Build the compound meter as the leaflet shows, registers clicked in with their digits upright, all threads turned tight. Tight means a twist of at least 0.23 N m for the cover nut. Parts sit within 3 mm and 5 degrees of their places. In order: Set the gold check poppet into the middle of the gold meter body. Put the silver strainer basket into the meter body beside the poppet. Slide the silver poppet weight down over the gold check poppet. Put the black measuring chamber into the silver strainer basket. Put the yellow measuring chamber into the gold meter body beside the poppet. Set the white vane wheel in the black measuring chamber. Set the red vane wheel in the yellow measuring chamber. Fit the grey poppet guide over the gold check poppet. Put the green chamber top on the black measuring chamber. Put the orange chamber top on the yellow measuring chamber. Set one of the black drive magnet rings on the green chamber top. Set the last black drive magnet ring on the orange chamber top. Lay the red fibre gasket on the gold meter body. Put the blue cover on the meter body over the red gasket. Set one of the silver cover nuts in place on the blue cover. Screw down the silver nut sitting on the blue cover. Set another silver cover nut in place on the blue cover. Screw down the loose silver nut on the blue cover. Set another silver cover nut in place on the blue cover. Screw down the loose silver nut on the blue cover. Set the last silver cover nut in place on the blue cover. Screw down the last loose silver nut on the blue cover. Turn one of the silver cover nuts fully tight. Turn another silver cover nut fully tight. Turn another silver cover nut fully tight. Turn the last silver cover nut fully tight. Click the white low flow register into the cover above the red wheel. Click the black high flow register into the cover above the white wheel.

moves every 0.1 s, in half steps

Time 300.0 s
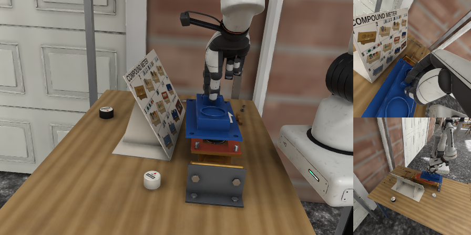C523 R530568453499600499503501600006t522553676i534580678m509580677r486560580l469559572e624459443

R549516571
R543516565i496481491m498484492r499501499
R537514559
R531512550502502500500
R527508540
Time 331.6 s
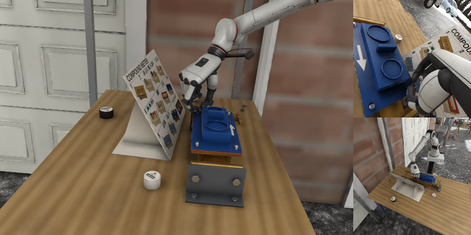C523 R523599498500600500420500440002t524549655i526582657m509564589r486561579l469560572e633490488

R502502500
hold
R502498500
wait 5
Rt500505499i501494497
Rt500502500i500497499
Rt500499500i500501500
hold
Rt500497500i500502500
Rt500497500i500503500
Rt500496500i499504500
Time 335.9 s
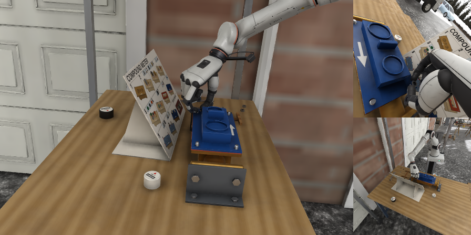C523 R523601501497600498421496439002t525550654i525586657m509561601r486557590l470556581e634491490

R476498512t500498501r500500503
R496498496r500500503l500500502
Ri500499499
hold
hold
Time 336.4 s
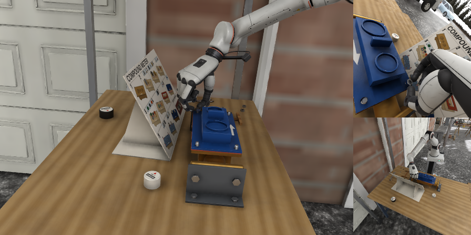C523 R521601502497600497420496440004t524548654i525585656m509561605r486557594l470555584e632493491

R502498490
R504496476
R518496470
R534498471t502503499
R528500494t503505499
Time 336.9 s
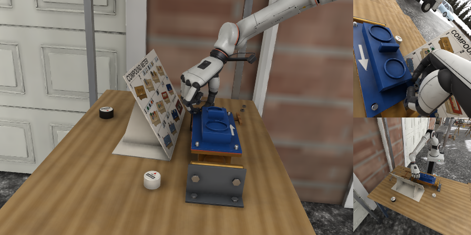C523 R525601497496600497421495439004t524548655i525585656m509561605r486557594l470555584e634489489

R510498526
R487498538t500501500
R468498528
R476498506t499499500i500496499
R496498474
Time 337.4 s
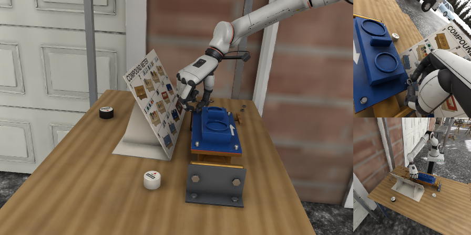C523 R521601502497600497421496439003t525549654i525585657m509561605r486557594l470555584e632493491

R517496462
R536498467
R530500494t503504499
R510498526
R487498536t500501500
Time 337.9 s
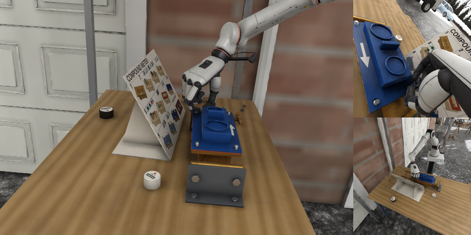C523 R525601499496600497421495439004t525549655i525587657m509561605r486557594l470555584e635489489

R468498530
R474498508
R494498474i501497499
R517496462i500499500
R536498467
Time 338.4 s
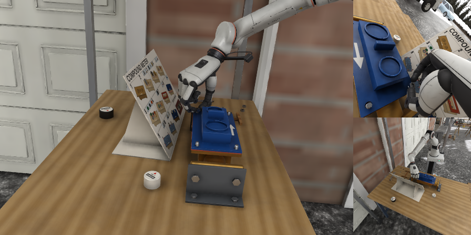C523 R523601498497600497420496440005t523546656i525584657m509561605r486557594l470555584e633491489

R530500494t503504499
R510498526t502502499
R487498536t501500500
R468498530i500499499
R476500508t499499500i500496498
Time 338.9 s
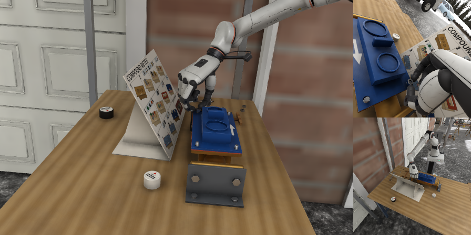C523 R521601503497600497421496439003t525549655i525586657m509561605r486557594l470555584e632492491

R496498474
R517496460i500499500
R534496467
R528500494t503504499
R510498526
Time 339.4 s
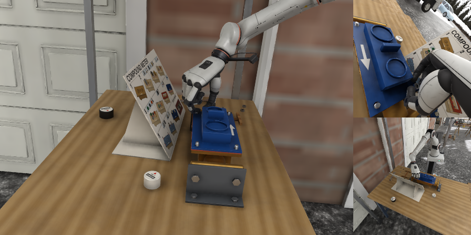C523 R525601498496600498421496439003t524548655i525585657m509561605r486557594l470555584e635489488

R487500536
R468498530
R476498508
R496498474i500497499
R517496462i500499499
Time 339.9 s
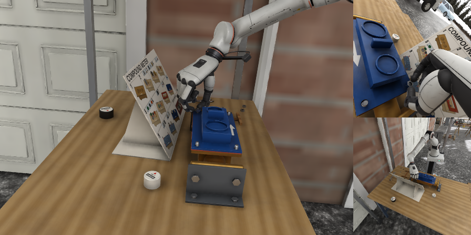C523 R521601501497600497421496439005t523547655i525585657m509561605r486557594l470555584e632493490

R536498467
R530500492t502504499
R508498524
R485498536
R468500532t500499500i500499500
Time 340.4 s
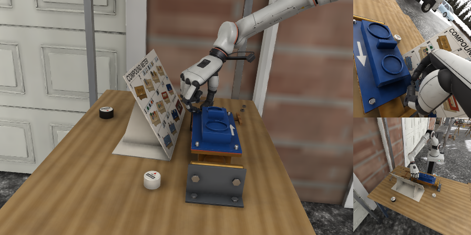C523 R523601501496600497421496439004t525549655i525587657m509561605r486557594l470555584e634490490

R476500508i500497499
R496498474
R517496462i500499500
R536498467t501503499
R530500494t502505499
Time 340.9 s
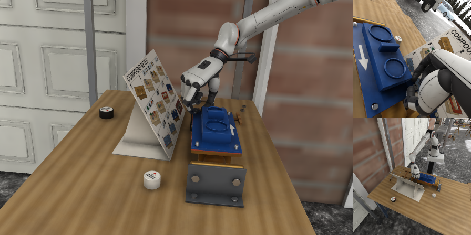C523 R525601497496600497421496439004t524548655i525585657m509561605r486557594l470555584e634489489

R510498526
R487498536t500501500
R468498530t500499500
R472500522
Ri500497499
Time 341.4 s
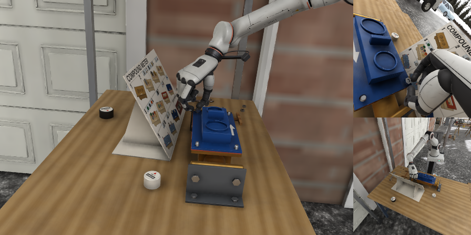C523 R520601503497600497421496439003t524549655i525585657m509561605r486557594l470555584e631494492

Ri500499499
R502496498
hold
R504498484
R507498466
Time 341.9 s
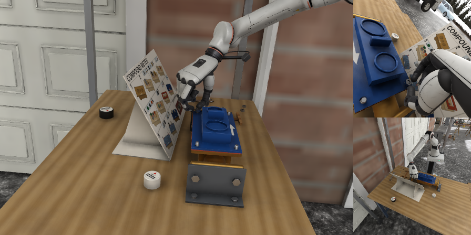C523 R521601501497600497420496440003t524548655i525584656m509561605r486557594l470555584e632493491

R519496462
R536498469
R528500494t503504499
R510498526
R487498538t500501500
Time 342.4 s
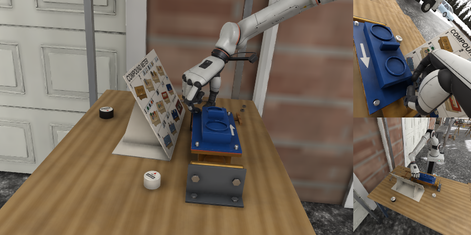C523 R525601499496600497421495439004t525549654i525587657m509561605r486557594l470555584e635489489

R468498532i500499500
R476500506i500496499
R496500474
R517496462i500499500
R536498467
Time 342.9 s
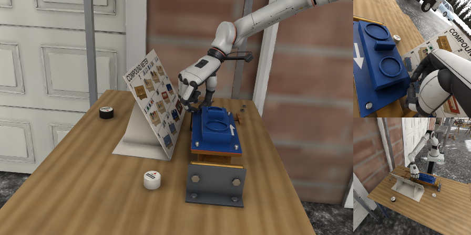C523 R523601498497600497420496440005t523546655i525585657m509561605r486557594l470555584e633491489

R528500494t503504499
R510498526
R487498538
R468500532t500499500
R474500508
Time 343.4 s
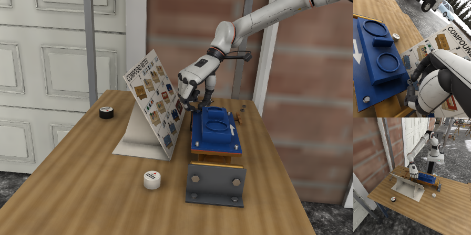C523 R521601503497600497421496439003t525549655i525585657m509561605r486557594l470555584e632492491

R494498474i500497499
R517496462i500499500
R536498467
R530500494t503505499
R510498526
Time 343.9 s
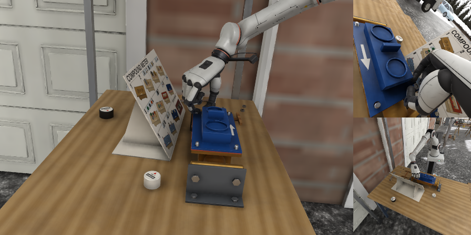C523 R525601497496600498421496439004t524548655i525585657m509561605r486557594l470555584e635489489

R487498536t500501500
R468498532
R476500508i500497498
R496500474i500498499
R517496462
